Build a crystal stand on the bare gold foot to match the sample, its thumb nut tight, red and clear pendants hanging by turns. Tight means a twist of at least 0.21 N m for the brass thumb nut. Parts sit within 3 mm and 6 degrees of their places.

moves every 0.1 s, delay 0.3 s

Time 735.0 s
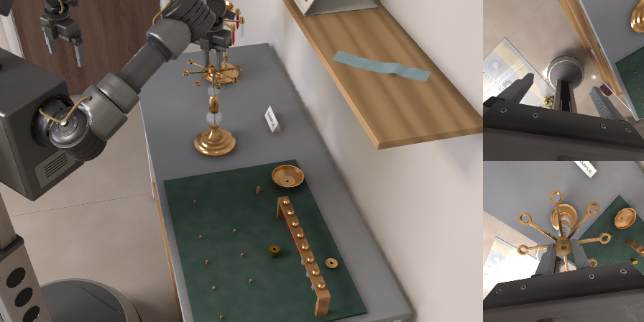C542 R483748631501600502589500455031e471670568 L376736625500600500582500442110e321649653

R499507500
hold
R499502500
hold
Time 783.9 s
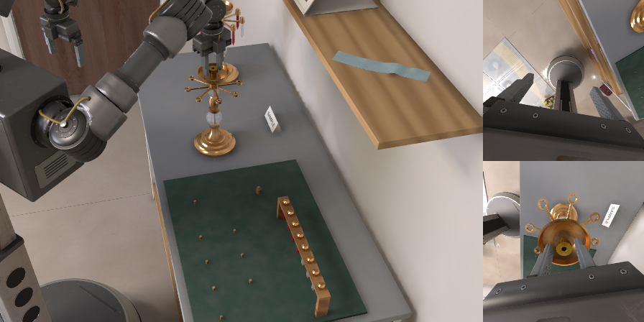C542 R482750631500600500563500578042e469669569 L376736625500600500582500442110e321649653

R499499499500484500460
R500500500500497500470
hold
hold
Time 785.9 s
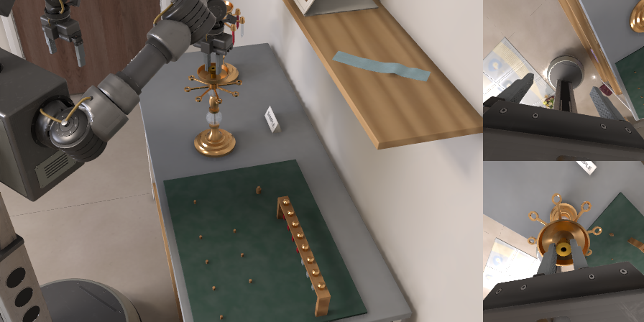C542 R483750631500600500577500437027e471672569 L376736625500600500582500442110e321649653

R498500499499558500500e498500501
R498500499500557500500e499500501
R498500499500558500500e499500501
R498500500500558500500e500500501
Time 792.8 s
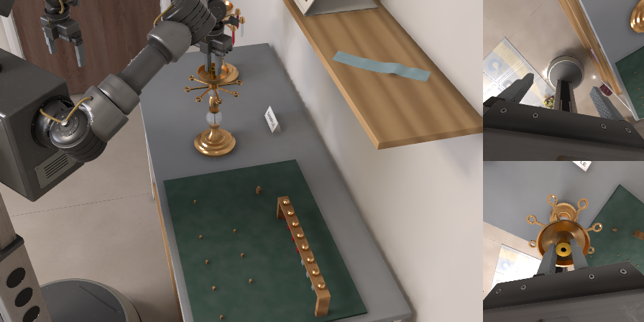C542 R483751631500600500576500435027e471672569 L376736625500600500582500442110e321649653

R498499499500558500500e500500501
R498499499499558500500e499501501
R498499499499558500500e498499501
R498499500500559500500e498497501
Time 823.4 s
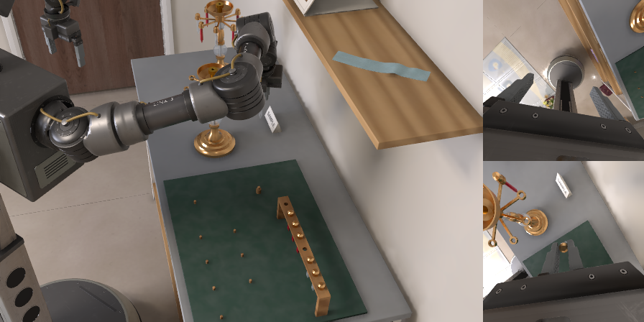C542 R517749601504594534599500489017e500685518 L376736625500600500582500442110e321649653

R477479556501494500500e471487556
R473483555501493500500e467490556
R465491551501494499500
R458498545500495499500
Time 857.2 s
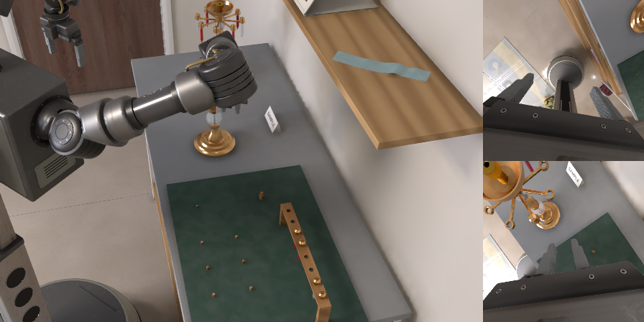C542 R500760586508592538598500480030e496674501 L376736625500600500582500442110e321649653

R537541463503499499500
R536539460
R535533456
R533525450500502499500
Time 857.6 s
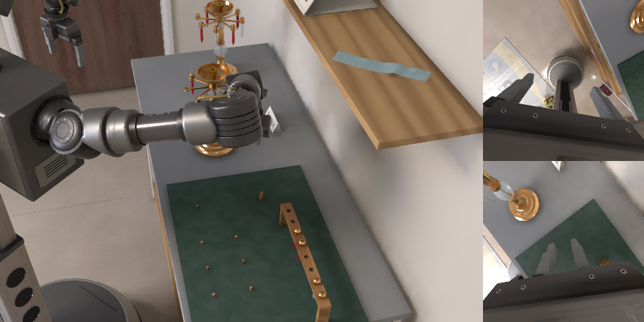C542 R513775572508591540598500480030e499685490 L376736625500600500582500442110e321649653

R531517445499503500503
R528510440497504500500
R525503438495504500500
R522499439495505501500
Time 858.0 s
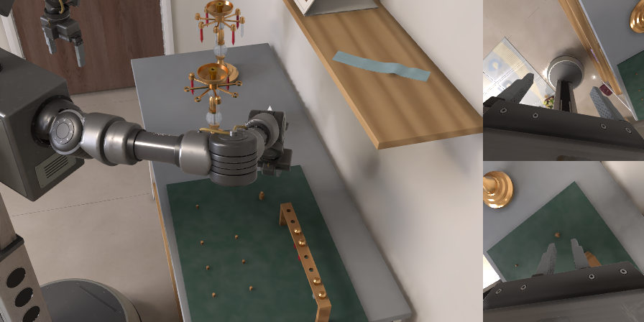C542 R527787553509591541598500479030e497699475 L376736625500600500582500442110e321649653

R519498442495504501500e487539478
R515499452496503501500
R510499465
R505497482498501500500
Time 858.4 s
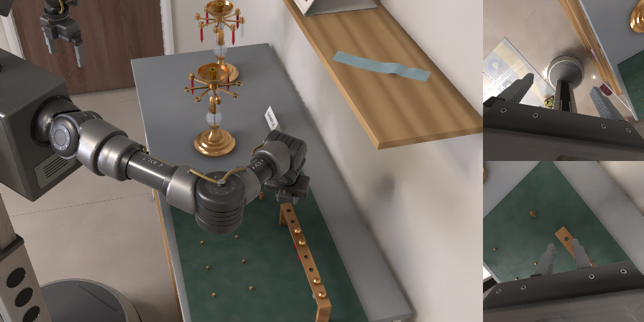C542 R536789529510593536596500473033e491715459 L376736625500600500582500442110e321649653

R502498493
hold
hold
hold
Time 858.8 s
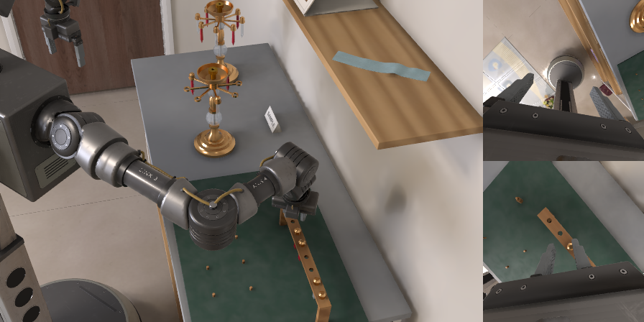C542 R540789516510594534596500472033e487724455 L376736625500600500582500442110e321649653

hold
R499499501
R499499502 L500500500 B501500497
R499499503 L502500500 B503500494
R498500502500499500500 L504500499500501500500 B504500491
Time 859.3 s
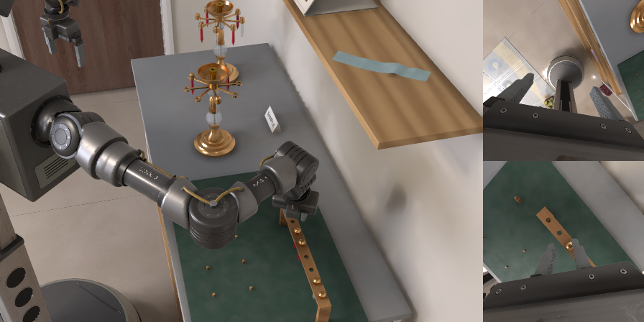C542 R540789516510594533596500471033e487723455 L376736625500600500582500442110e321649653

R498500504 L505500499500502500500 B505500488
R497500506500498500500 L505500498 B506500485
R497499508500498500500 L504500498500501500500 B508500483
R496500511500497500500 L504500499500501500500 B508500481
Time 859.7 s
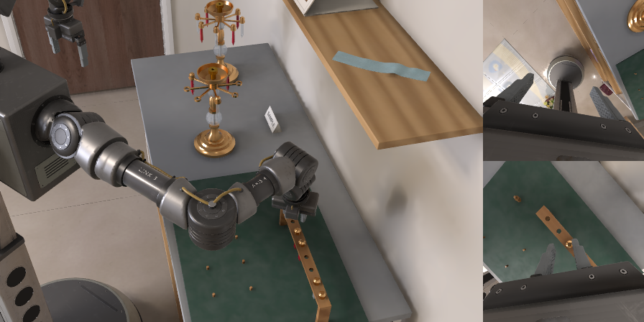C542 R540788515510594533596500470033e487723454 L379736625500600500580500440110e324649654

R496500514500497500500 L503500500 B509500480
R496500517500496500500 L503500499500501500500 B510500478
R495500519500496500500 L502500499500501500500 B510500477
R496500520500496500500 L502500499500501500500 B510500476
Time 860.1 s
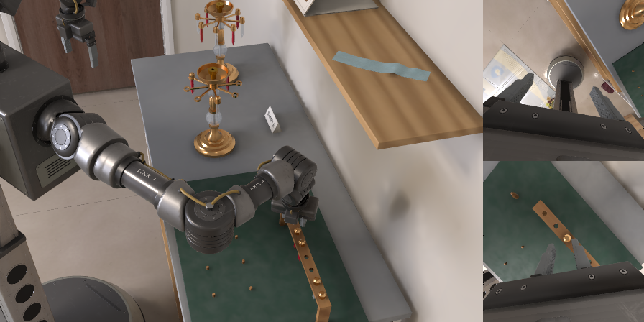C542 R539788511511594532595500469033e486721451 L387736625500600500576500435110e334649657

R496500521501495500500 B510500476
R496499522501495500500 B510500477
R496500523500495500500e511482515 B510500478
R497499524500495500500 B510500478
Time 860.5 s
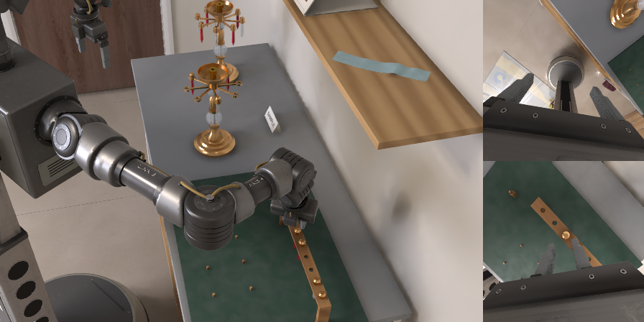C542 R539788509511594532595500467033e485715448 L397736625500600500570500429110e346649660

R497500524500496500500 L499500501 B509500480
R498499523501496500500 L499500501 B508500482
R498499521501496500500 L497500501500499500500 B507500484
R498499519500496500500 L496500502 B506500486
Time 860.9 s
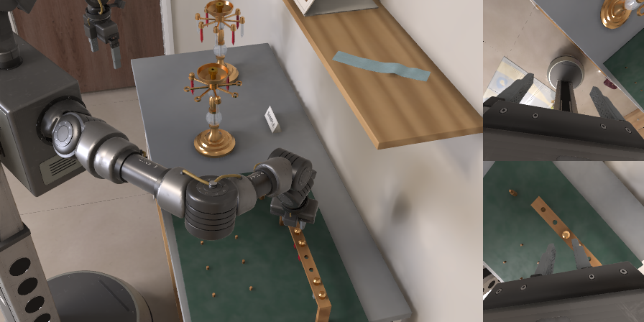C542 R539789510511594532595500468033e487707448 L405736625500600500565500424110e357649663

R499499518500496500500 L496500502500499500500 B505500489
R500499516500497500500 L496500502500499500500 B504500492
R501500514500498500500 L496500503 B502500495
R501499512 L495499503500499500500
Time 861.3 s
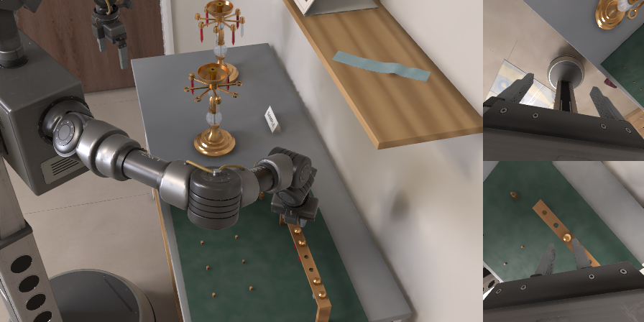C542 R539788511510594532595500469033e488702450 L410736625500600500563500422110e364649666

R500499509500498500500 L495499502500498500500
R500499507 L496500502
R500500505 L498500501
L499500501
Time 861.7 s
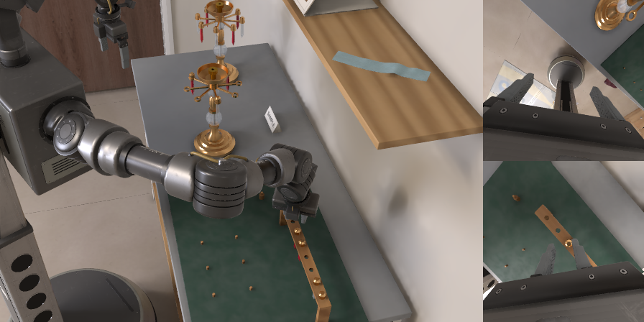C542 R540788515510594532596500471033e491698454 L410736626500600500563500423110e365649667

R500500501
hold
hold
R500499500
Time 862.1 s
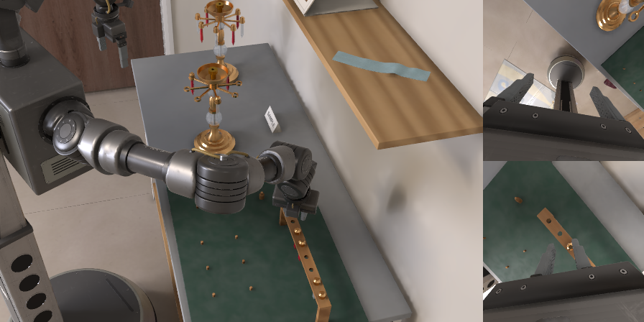C542 R540788517509594532596500471033e492698455 L410736626500600500564500423110e365649668

R500495500e500495500 L500495500e500495500
R500488500e500488500 L500488500e500488500
R500479500e500480500 L500479500e499480500
R499473500e499477499 L499473500e498476499
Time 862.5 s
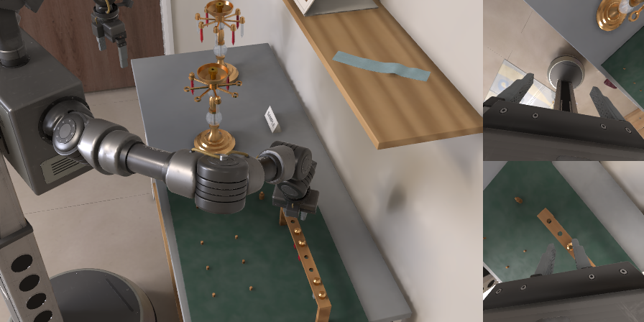C542 R540788517509594532596500471033e492698455 L409736626500600500564500423110e364649668

R499472500e499476499 L499473500e498475499
R499474500e500477499 L499475500e499476500
R500477500e500477500 L500477500e500477500
R501478500e500477501 L501478500e500478500
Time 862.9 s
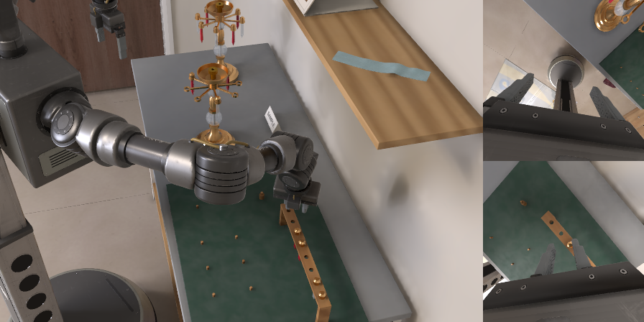C542 R540779517509594532596500471033e492691455 L410727626500600500564500423110e364643668

R500479500e500478501 L500479500e500479500
R500479500e500479500 L499479500e500479500
R499481500e501480500 L499481500e501480501
R500486500e501482501 L500486500e504483502
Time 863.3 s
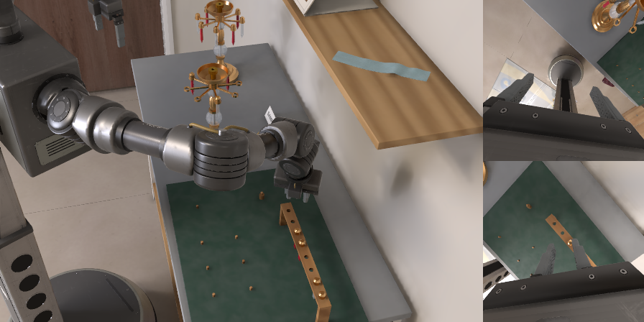C542 R540770517509594532596500471033e491682455 L410718626500600500564500423110e364633667

Le503491502
hold
L500501501
hold
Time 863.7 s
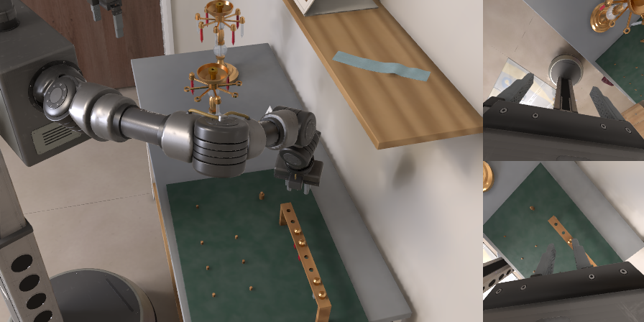C542 R540763517510594532596500471033e492673455 L409711626500600500564500423110e364625668

L499499500
hold
hold
R501499497
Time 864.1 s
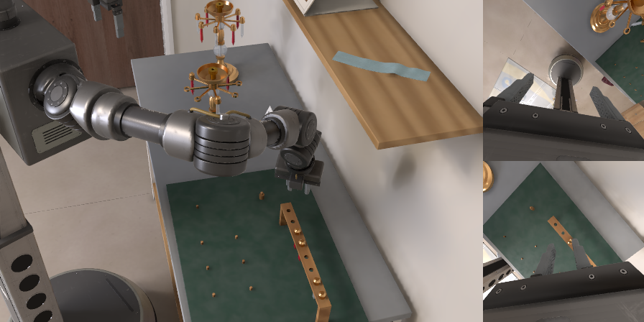C542 R540764517509594532596500471033e492673455 L410711626500600500564500423110e365625668

R503498493500501499500
R504498488499502499500
R505497484499503498500e494498491
R506496481499504498500e493498490
